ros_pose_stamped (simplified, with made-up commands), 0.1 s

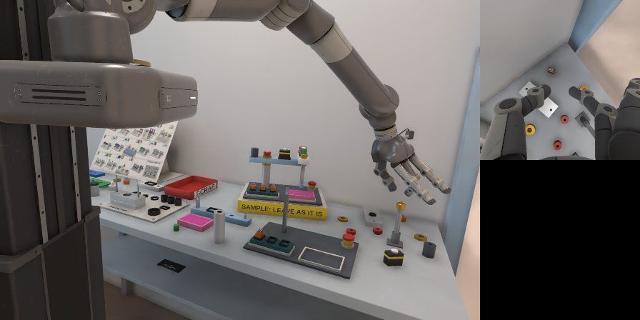R 713 483 126, 40 14 -91, 47 -88 7, 33, tips 0 -29 176, 30 123 159, 0 27 178, -30 122 159. Base. Camera 319 -452 385, -11 97 -21, 99 12 4
pose: {position: {x: 0.7132, y: 0.4831, z: 0.1259}, orientation: {x: -0.945, y: -0.245, z: -0.214, w: 0.021}}
gripper: {position: 0.0331}
thumb: {thumb_x: 0.0000, thumb_y: -0.0293, thumb_z: 0.1756}
index: {index_x: 0.0303, index_y: 0.1228, index_z: 0.1588}
middle: {middle_x: 0.0000, middle_y: 0.0270, middle_z: 0.1778}
ring: {ring_x: -0.0303, ring_y: 0.1219, ring_z: 0.1595}
base: {forward: 0.0000, left: 0.0000, turn_left: 0.000}

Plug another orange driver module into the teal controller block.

pose: {position: {x: 0.7437, y: 0.5118, z: 0.0941}, orientation: {x: -0.928, y: -0.263, z: -0.263, w: 0.030}}
gripper: {position: 0.0328}
thumb: {thumb_x: 0.0000, thumb_y: -0.0287, thumb_z: 0.1755}
index: {index_x: 0.0303, index_y: 0.1245, index_z: 0.1577}
middle: {middle_x: 0.0000, middle_y: 0.0266, middle_z: 0.1778}
ring: {ring_x: -0.0303, ring_y: 0.1262, ring_z: 0.1552}
